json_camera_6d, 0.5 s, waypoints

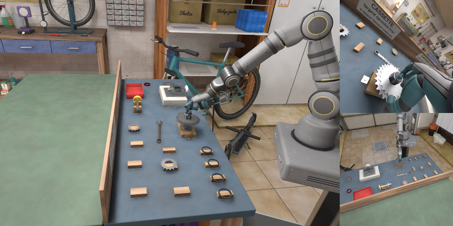R 114 8 992, -7 86 51, -97 -17 16, 28, tips 12 11 91, 13 66 90, 6 37 62. Base. Camera 1377, 6 -87 -48
{"arm": {"position": [0.114, 0.008, 0.992], "rotation": [-0.223, 0.483, -0.847, -0.973, -0.170, 0.159], "gripper": 0.028, "thumb": [0.012, 0.011, 0.091], "index": [0.013, 0.066, 0.090], "middle": [0.006, 0.037, 0.062]}, "base": [0.000, 0.000, 0.000]}

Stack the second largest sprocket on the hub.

{"arm": {"position": [0.111, -0.005, 0.987], "rotation": [-0.225, 0.482, -0.847, -0.972, -0.173, 0.160], "gripper": 0.033, "thumb": [0.012, 0.011, 0.091], "index": [0.011, 0.076, 0.091], "middle": [0.006, 0.037, 0.062]}, "base": [0.000, 0.000, 0.000]}
